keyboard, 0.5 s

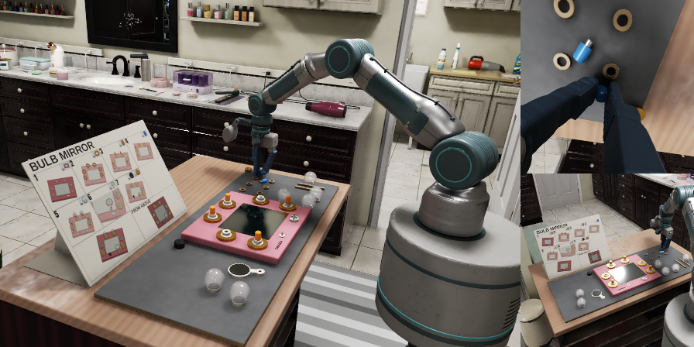R 27 576 1483, 0 100 0, -89 0 45, 14. Base. Camera 609, 2 37 93, 100 -6 0

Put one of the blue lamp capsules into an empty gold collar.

> r29 s23 x10
